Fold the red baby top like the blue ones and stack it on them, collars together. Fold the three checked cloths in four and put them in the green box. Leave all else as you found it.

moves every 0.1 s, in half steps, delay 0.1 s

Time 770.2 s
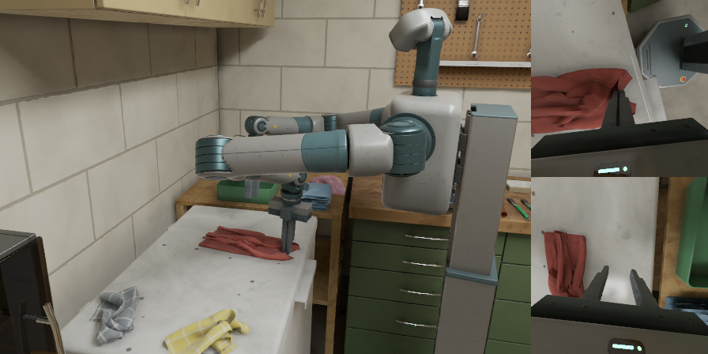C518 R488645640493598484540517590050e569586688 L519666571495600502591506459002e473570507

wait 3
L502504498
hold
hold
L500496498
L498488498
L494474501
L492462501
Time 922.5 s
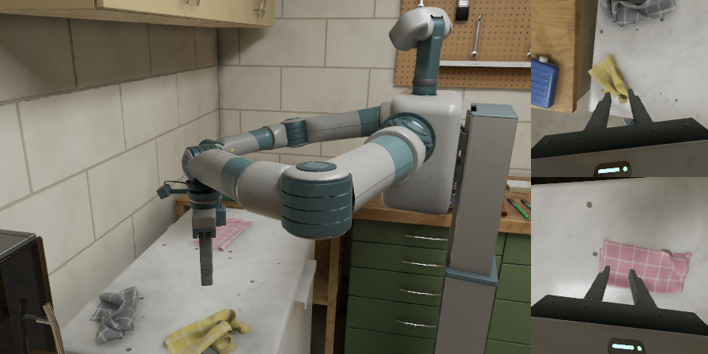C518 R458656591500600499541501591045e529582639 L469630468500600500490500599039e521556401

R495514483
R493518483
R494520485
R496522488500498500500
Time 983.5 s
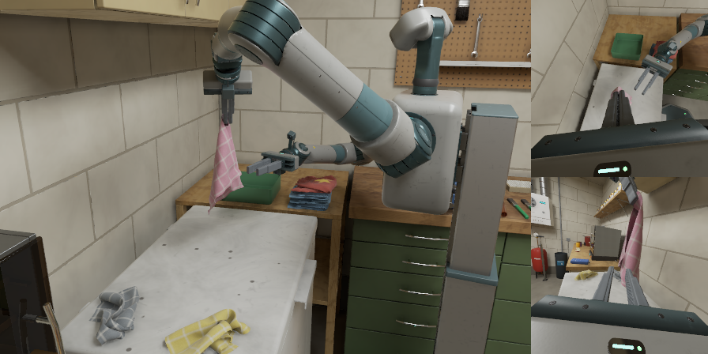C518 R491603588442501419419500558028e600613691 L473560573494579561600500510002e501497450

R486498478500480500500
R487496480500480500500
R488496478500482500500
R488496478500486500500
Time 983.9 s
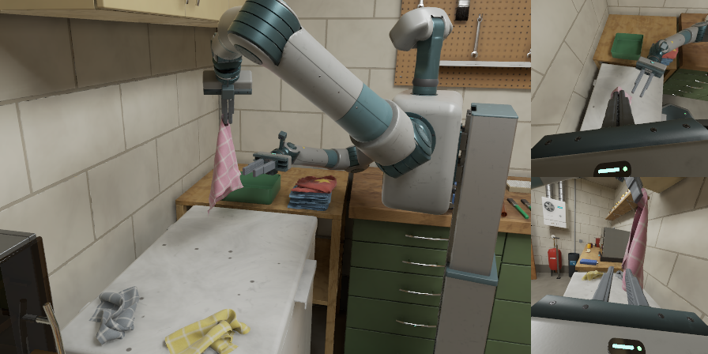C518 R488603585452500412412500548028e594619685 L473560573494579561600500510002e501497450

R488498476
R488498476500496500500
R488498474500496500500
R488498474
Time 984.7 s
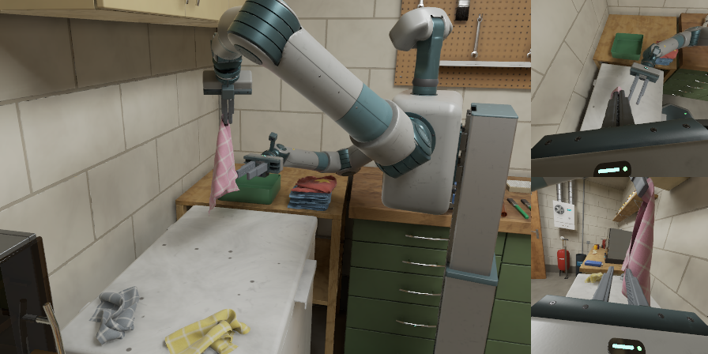C518 R483603576458500409409500542028e584620679 L473560573494579561600500510002e502497450

R495500479
R496498485
R498498490
hold
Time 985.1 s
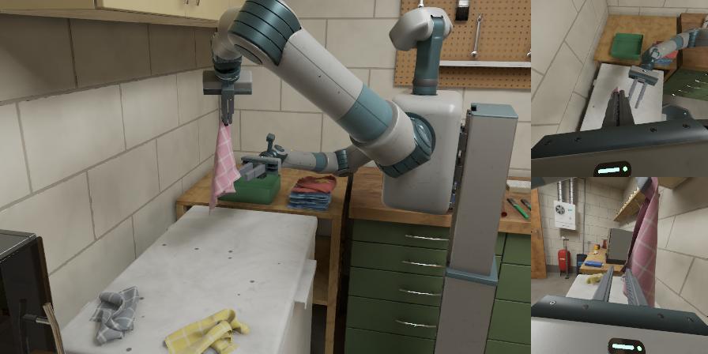C518 R482603572459500409409500541028e581621677 L473560573494579561600500510002e502497450

hold
hold
hold
hold
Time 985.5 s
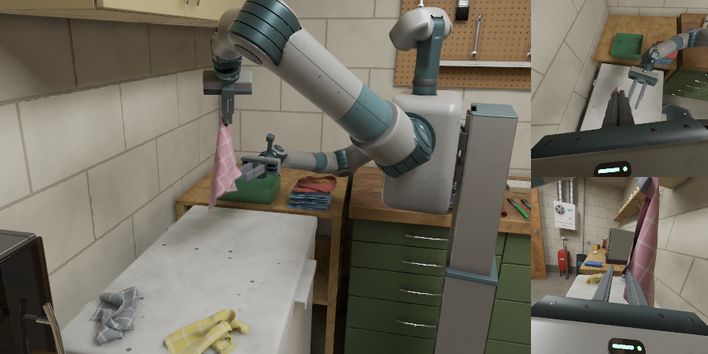C518 R482603572459500409409500541028e580621677 L473560573494579561600500510002e502497450

R502498502
R503498504
hold
hold
hold
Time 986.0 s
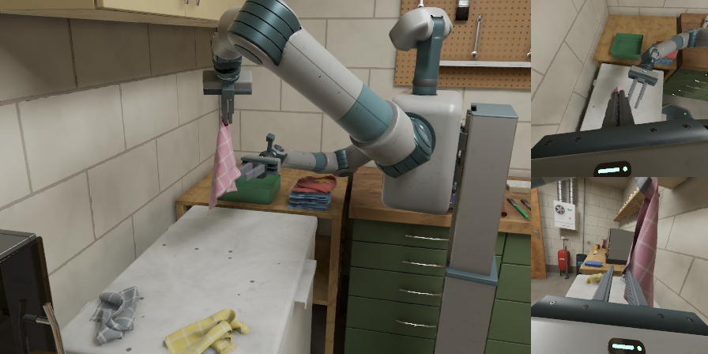C518 R482603573459500409409500541028e581621677 L473560573494579561600500510002e502497450

hold
R502498500500498500496
hold
R502498498
hold
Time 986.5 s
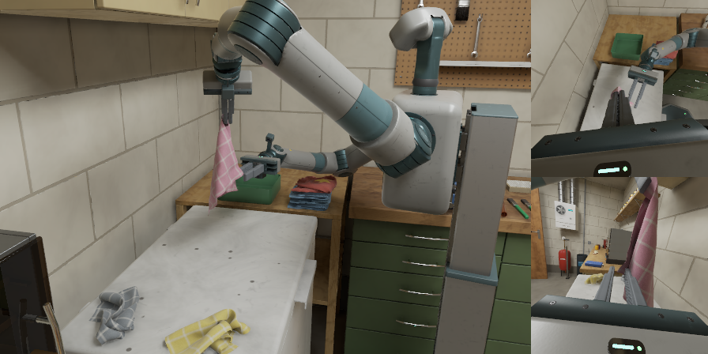C518 R481603573460500409409500540024e580621677 L473560573494579561600500510002e502497450

R502498498500500500493
R500498500
R496498503500500502491
R495498505
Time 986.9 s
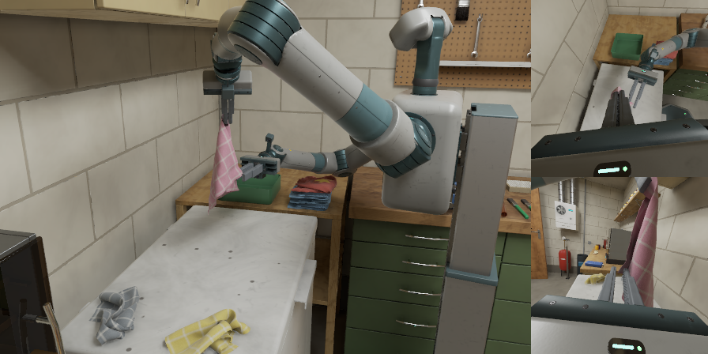C518 R481603572460500409409500540006e580621676 L473560573494579561600500510002e502497450

R495498505500500500495
R496498503
R498498500
R500498500
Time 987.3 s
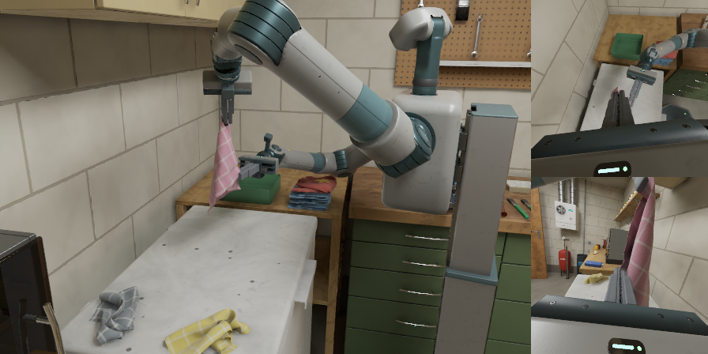C518 R480603573460500408408500540002e580621676 L473560573494579561600500510002e502497450

hold
hold
hold
R505496505504502499500 L501500496502500500500
R508492511510502496500 L499502492504502499500
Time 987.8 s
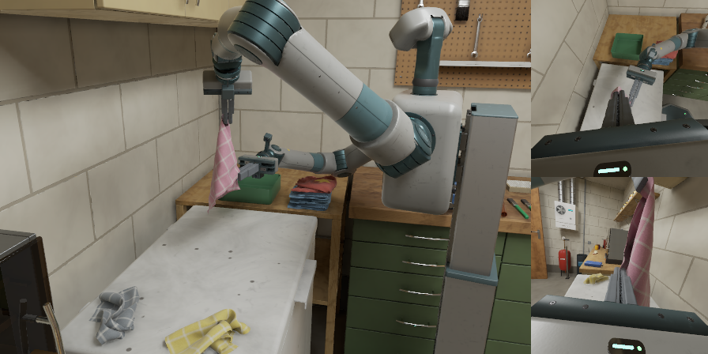C518 R480603573460500408408500540002e579621676 L473560573494579561600500510002e502497450

R511486519515500494500 L494504487506504501500
R514482524521500491500 L491506481508508501500
R517478528527498490500 L488510478510508500500
R517476534530500487500 L488512476510510500500
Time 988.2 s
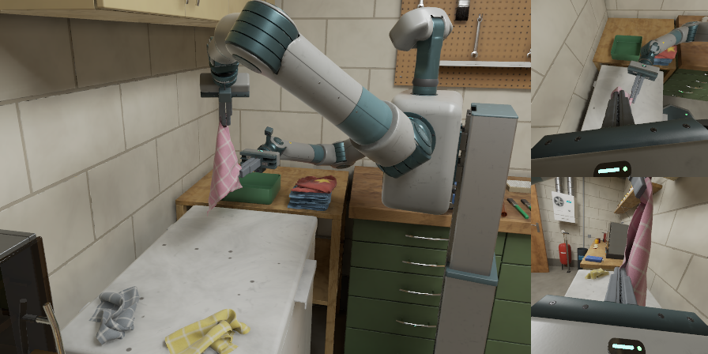C518 R481601576459510409409500541002e579613681 L472561570496577564600500507002e501501447

R519472533532500487500 L490514477512510500500
R517472534532500487500 L493516479512512500500
R517472532530500487500 L493518483512512500500
R513472532530500485500 L494518485512512500500
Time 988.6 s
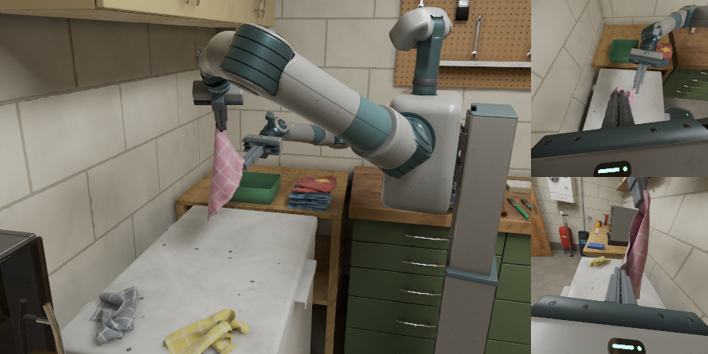C518 R484597582461529413409499541002e578595690 L470564567500572569600499501002e499510440

R513472530532500485500 L494520487512510500500
R513470528532500487500 L496522488512510500500
R510470525532500487500 L499522492512510500500
R508470523532500487500 L499522496512510500500
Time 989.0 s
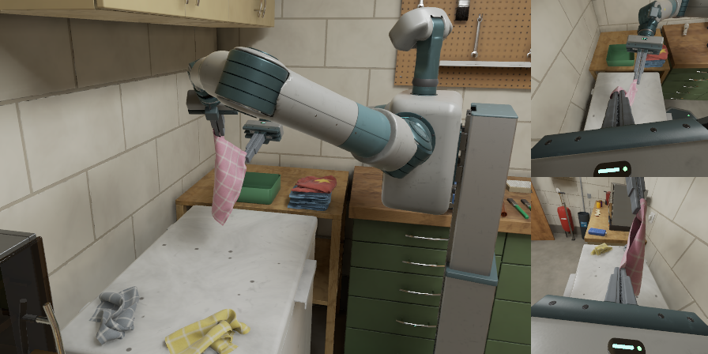C518 R485593587464547420409500541002e575580693 L468567564504567574600499495002e497518435

R505468521535502488500e471406494 L502524500514510500500
R505466521535502490500 L504530501516508498500e488550488
R505464519535504490500 L507536503518508497500
R503462520537504490500 L509538507518508497500
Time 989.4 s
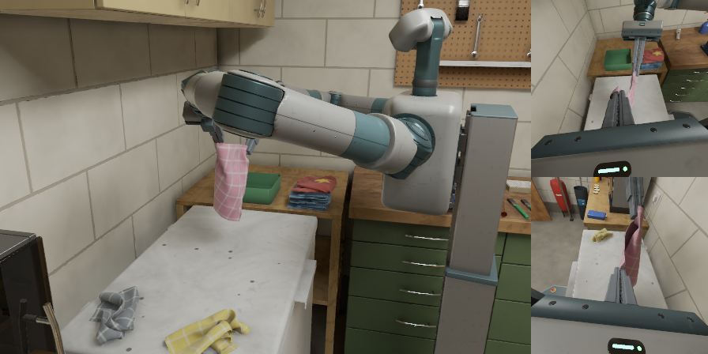C518 R486588591467564431409498542002e571565693 L468572564509561579599499489002e495527433

R503462520537504490500 L509544509518508497500
R503460518537504492500 L510544511518508497500
R503460518537504490500 L512546510518506497500
R502460516537504492500 L512546510518506497500
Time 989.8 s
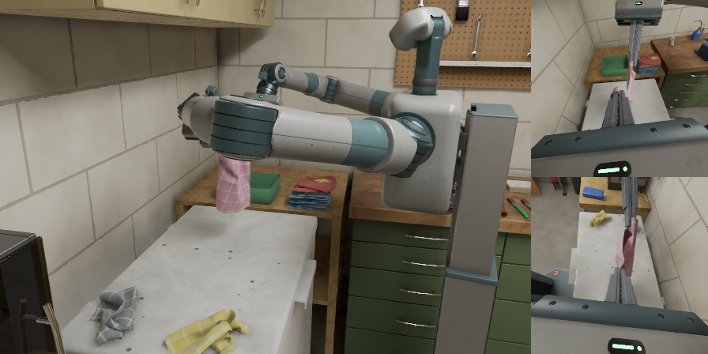C518 R486581594469579447410494543002e566549689 L469580566514552584599499484002e493536431

R502462514537504490500 L512544510518506497500
R502464514537504492500 L511542508518506497500
R502466512537504490500 L509538509520506497500
R502466512537504492500 L507534507518508497504
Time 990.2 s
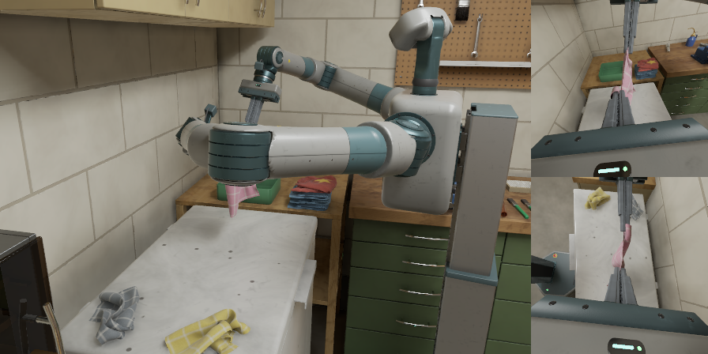C518 R486575596473590465410490543002e560535682 L471587567518543588598499481002e492547430

R502470510535504492500 L507530505516508498500
R499472508536504494500 L504524501514506498507
R499476506534504497500 L504518501512504498500
R499476504534504499500 L504510499510504498507
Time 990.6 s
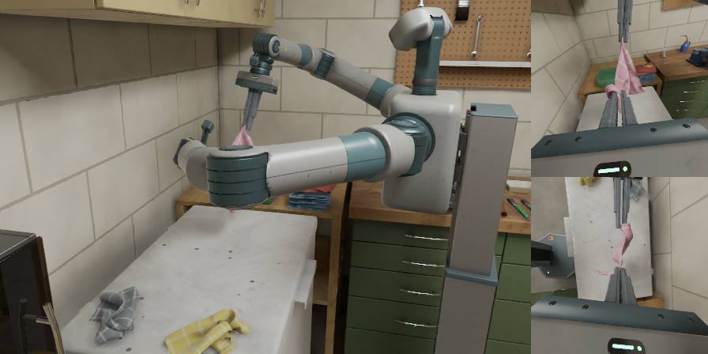C518 R485571597477596485411485542002e555524673 L471593568522534591597499477008e491557429

R497478505533504501500 L502508500510504498500
R495478505533504501500 L502508498508502499506
R495482505533502501500 L501510496508502499500
R495484505533504501500 L503510493508502499500
